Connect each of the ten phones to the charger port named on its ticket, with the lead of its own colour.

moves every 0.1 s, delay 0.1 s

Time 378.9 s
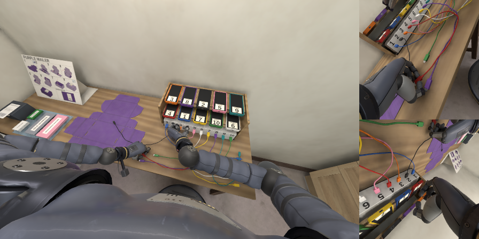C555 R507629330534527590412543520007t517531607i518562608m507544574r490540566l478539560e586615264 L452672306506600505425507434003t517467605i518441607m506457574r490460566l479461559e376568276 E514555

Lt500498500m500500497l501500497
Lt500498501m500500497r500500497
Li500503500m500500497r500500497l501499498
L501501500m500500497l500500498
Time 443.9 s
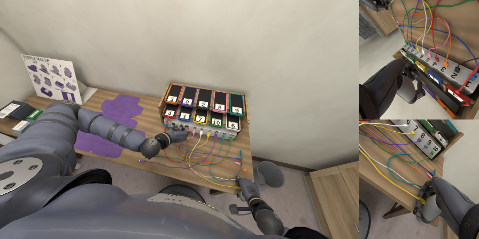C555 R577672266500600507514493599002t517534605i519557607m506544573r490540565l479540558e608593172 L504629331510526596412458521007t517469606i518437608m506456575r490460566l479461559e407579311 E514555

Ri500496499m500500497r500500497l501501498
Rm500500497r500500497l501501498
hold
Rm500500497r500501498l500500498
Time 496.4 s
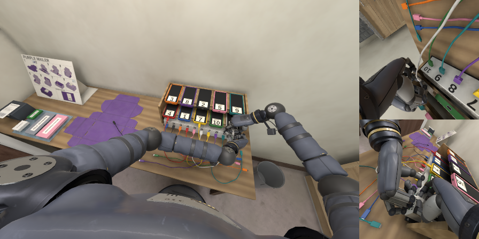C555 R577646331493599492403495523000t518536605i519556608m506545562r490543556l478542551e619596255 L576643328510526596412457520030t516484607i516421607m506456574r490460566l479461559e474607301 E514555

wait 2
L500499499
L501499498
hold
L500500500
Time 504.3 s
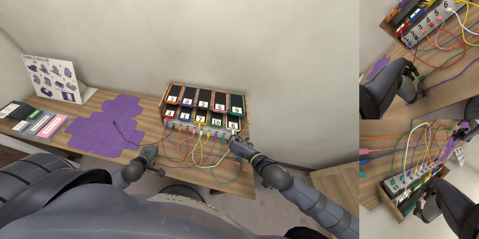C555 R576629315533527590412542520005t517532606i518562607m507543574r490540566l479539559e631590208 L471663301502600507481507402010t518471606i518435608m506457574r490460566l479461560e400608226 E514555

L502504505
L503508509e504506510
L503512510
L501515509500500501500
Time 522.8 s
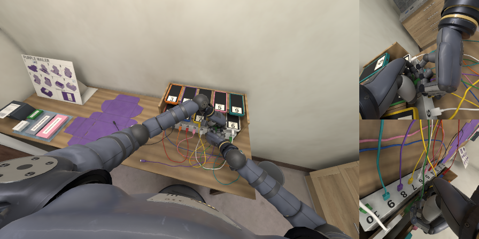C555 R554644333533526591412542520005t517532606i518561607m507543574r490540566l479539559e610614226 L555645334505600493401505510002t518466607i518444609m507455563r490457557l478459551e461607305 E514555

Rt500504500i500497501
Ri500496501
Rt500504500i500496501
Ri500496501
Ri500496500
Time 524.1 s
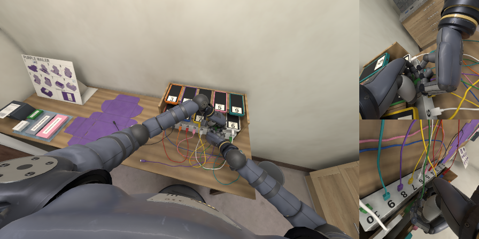C555 R554644333533526591412542520000t517536606i519551608m507543574r490540566l479539559e610614226 L555645334505600493401505510002t518466607i518444609m507455563r490457557l478459551e461607305 E514555

R501500504t503522486i503482486r500500497l501500497
R501500505m500500497r500500497
R501499506m500500497r500500497l501501498
R501499507t504519488m500500497r500500497l501501498
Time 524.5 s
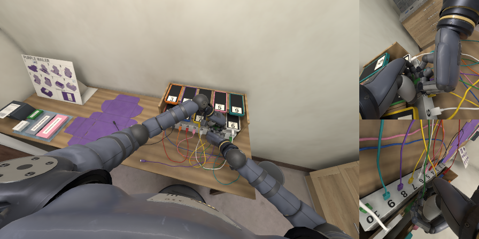C555 R554644334533526590412542520000t517541604i520548606m507543571r490540563l479539556e610614227 L555645335505600493401505510002t518466607i518444609m507455563r490457557l478459551e461607306 E514555

Rm500500497r500500497l500500498
R502500507m500500497r500500497l500500498
Rm500500497l500500498
Rm500500497r500501498l500501498
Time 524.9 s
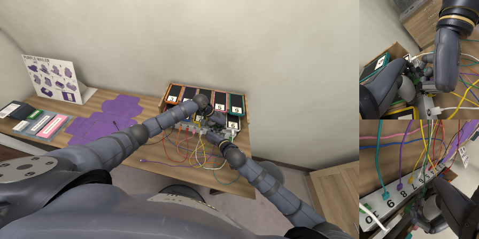C555 R554644334533527590411542520000t517541604i520548606m507544567r490540559l479540554e610614228 L555645335505600493401505510002t517466607i518444609m507455563r490457557l478459551e461607306 E514555

Rm500501498
R502500507m500501498l500501499
R503500508r499501499l500501499 L500502501
R504500510m500501499 L501502502
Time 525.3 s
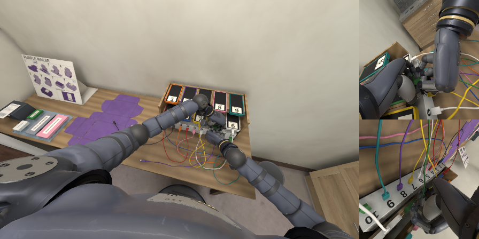C555 R554644335533527591411542520000t517540604i520548606m507545563r490541557l478541552e610614228 L555645335505600493401505510002t517466607i518444609m507455563r490457557l478459551e461607306 E514555

R504500511r500501499
R505500512r500502499
R505500513 L501502502
R505500513
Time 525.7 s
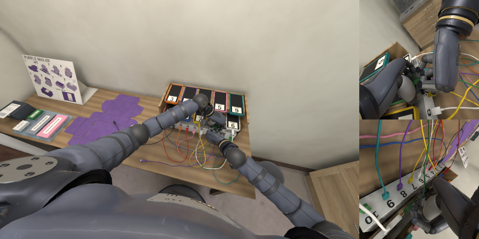C555 R554644335533527591411542520000t517540604i520548606m507545562r490543556l478542551e610614229 L555645336505600493401505510002t517466607i518444609m507455563r490457557l478459551e461607306 E514555

L501502502
hold
hold
hold
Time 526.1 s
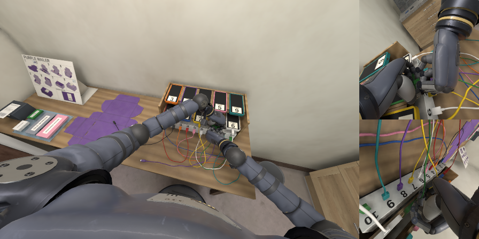C555 R554644336533527591411542520000t517540604i520548606m507545562r490543556l478542551e610614229 L555646336505600493401505510001t516466607i518444609m507455563r490457557l478459551e461607306 E514555

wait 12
R505499511
R506499512
R506499513
R507499514
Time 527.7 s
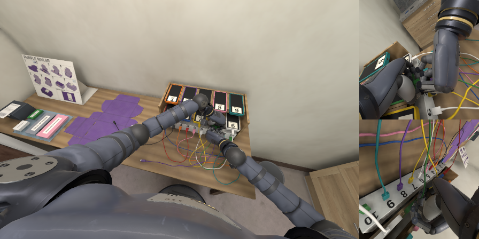C555 R554644336533527591411542520000t517540604i520548606m507545562r490543556l478542551e610614229 L555646336505600493401505510001t516466607i518444609m507455563r490457557l478459551e461607306 E514555

R507499515 L501501502
hold
R507499516
Lt506479486i505521483m500500499r500499499l500499499
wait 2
R506499510t504516491i503487491m500500501r500500501 L501501501
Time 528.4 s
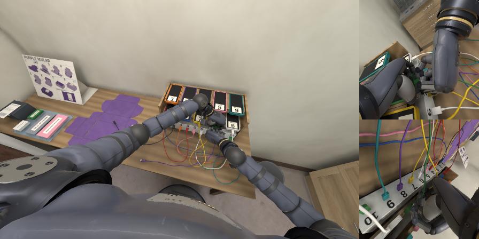C555 R554644336533527591411541520000t517540604i520549605m507545562r490543556l478542551e610614230 L555646336505600493401505510001t516466607i519444609m507455563r490457556l478458551e462607307 E514555

R504499505t501502499i500503499m500499505r500499502l501498502
R502499501t499485503i497522502m500498510r500499505l501497505
R500498496t498477504i496528503m499500508r500498505l501498507
R498499494t499474503i495529502m499500506l500499506 L501500500
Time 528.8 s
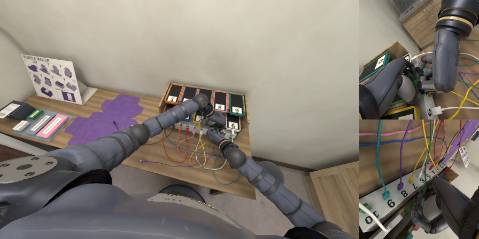C555 R555644335534526590412542521000t516539604i520553604m507544568r490542559l479540553e610614228 L555646335505600493401505510002t517466607i519444609m507455562r490456556l478458551e461607305 E514555

R499499497i497518500r500500502l500500503
R499500498t501496499i500504500r500500502l500500502
Ri500497501r500500502
Rr500500502
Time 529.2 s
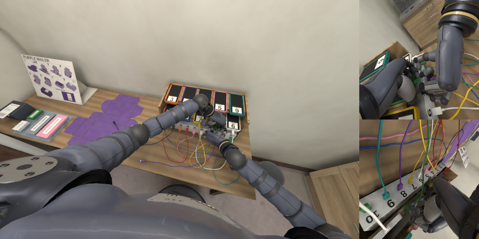C555 R554643333534526590412542521033t516515607i515582607m506544574r490541563l479539559e610614226 L555646335505600493401505510001t517466607i519444609m507455562r490456556l478458551e461607305 E514555

Ri500497500r500500502
hold
Rr500499501
L499499500
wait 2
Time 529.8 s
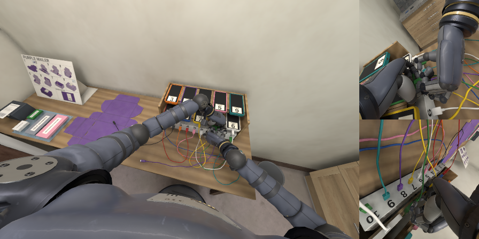C555 R554644333534526590412542521029t516516607i516577608m506544574r490540566l479539560e610614226 L555646335505600493401505510002t517466607i519444609m507455562r490456556l478458551e461607305 E514555

hold
Lt502488494i502512493
Lt499500500i500501500
Lt500502500i500499500
Lt500503500i499497500
Lt500504500i499496499
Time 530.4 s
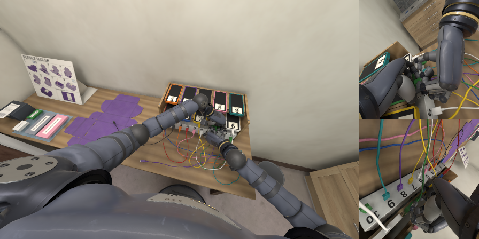C555 R554644333534526590412542521029t516516607i516577608m506544574r490540566l479539560e610614226 L555646335505600493401505510003t517467607i519443610m507455562r490456556l478458551e461607305 E514555

Lt500508501i499490499m500501503r500501502l500501501
Lt500505500i499492499m500501506r500502506l501503503
Lt500501499r500501504l501502506
Lm500500506r500503504l501502505
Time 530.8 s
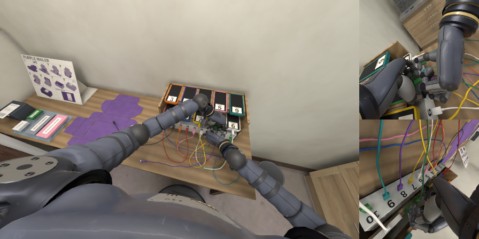C555 R554644333534526590412542521029t516516607i516577608m506544574r490540566l479539560e610614226 L555646335505600493401505510014t517474607i518434608m507456566r490458558l478459552e461607305 E514555

Lm499500506r500502504l500500502
R499500499 Lr500501505l500500502
R499499496
R498498491 Li500501499m500500501
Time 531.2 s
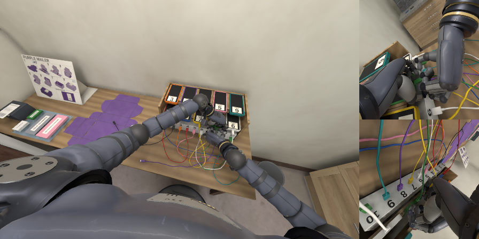C555 R554644333534526590412542521029t516516607i516577608m506544574r490540566l479539560e610614226 L555646335505600493401505510013t517473606i517433608m506456573r490460564l478461557e461607305 E514555

R498497486 Ll501500502
R498496485 L500498499
R499496487 L499495499
R499498491 L499492499
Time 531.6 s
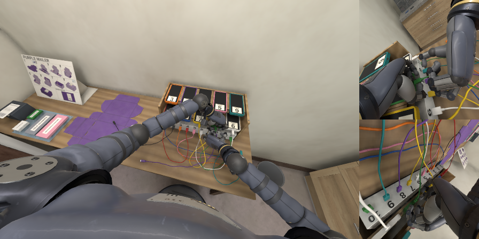C555 R553642328533526590411542521029t516516607i516577608m506544574r490540566l479539560e610614222 L555645335505600493401505510013t517473606i517433607m506456574r490460566l479461559e461607305 E514555

L499490499
R500500499 L496487499
L490483500
L488481500
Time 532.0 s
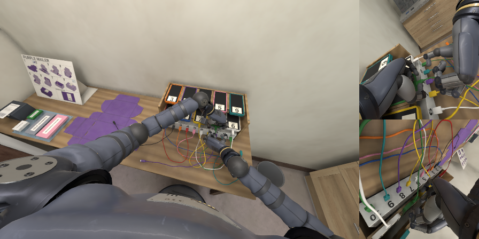C555 R553642326533526590412542521029t516516607i516577608m506544574r490540566l479539560e611614220 L555642334505600493401505510013t517473606i517433607m506456574r490460566l479461559e460607306 E514555

L488483499
L492489499
hold
L500499500
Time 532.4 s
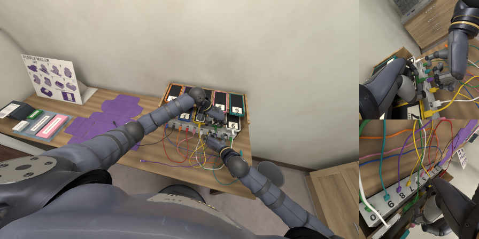C555 R553642326534526590412542521029t516516607i516577608m506544574r490540566l479539560e611614220 L550635334505600493401505510013t517473606i517433607m506456574r490460566l479461559e456606307 E514555

hold
hold
R503496492t501508500i501492500 L500498498504500501500t500499500
R507492484t501512499i501488500 L500496496508500502500t501494498i501505498m500500499r500500499l500500499
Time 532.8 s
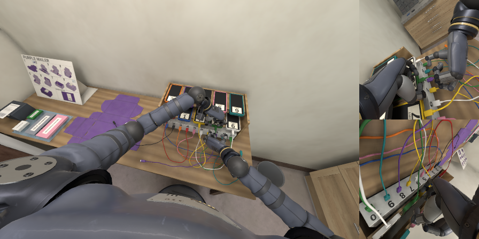C555 R553642326534526590412542521029t516516607i516577608m506544574r490540566l479539560e611614220 L550634334505600493401505510013t517473606i517433607m506456574r490460566l479461559e456606308 E514555

R514488477497502502500t501511500i501489500 L500494494511501502500t500497500i500503500m500500501r499500500l500501500
R520486476493503504500i501495500 L500493493514502503500t501496499i501504499m500501500r500500499l500500499
R522488482489504507500t499496500i500498499 L500493493516502504500t501489496i502510496m500500498r500500497l500500498
R522492491487505510500t500503497i501491496m500500498r500500498l500501498 L500492493517502504500t500501500i500501500m500500501r500500501l500500501
